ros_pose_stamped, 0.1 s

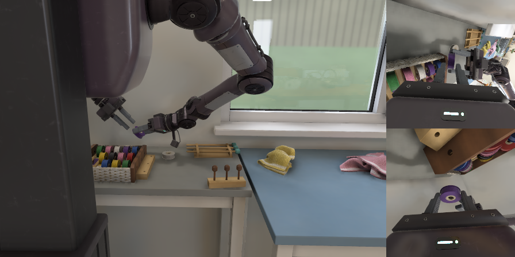R 566 -17 109, 25 91 -34, -86 37 35, 50. L 569 25 139, -2 -71 -71, -1 -71 71, 24. Camera -468 -228 411, 96 0 -27, 0 -100 1
right_pose: {position: {x: 0.5660, y: -0.0173, z: 0.1092}, orientation: {x: -0.363, y: 0.733, z: 0.430, w: 0.384}}
right_gripper: {position: 0.0504}
left_pose: {position: {x: 0.5690, y: 0.0254, z: 0.1393}, orientation: {x: 0.924, y: -0.007, z: -0.005, w: 0.383}}
left_gripper: {position: 0.0244}

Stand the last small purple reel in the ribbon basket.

right_pose: {position: {x: 0.5661, y: -0.0173, z: 0.1090}, orientation: {x: -0.363, y: 0.733, z: 0.429, w: 0.383}}
right_gripper: {position: 0.0404}
left_pose: {position: {x: 0.5683, y: 0.0175, z: 0.1324}, orientation: {x: 0.922, y: -0.007, z: -0.005, w: 0.386}}
left_gripper: {position: 0.0384}
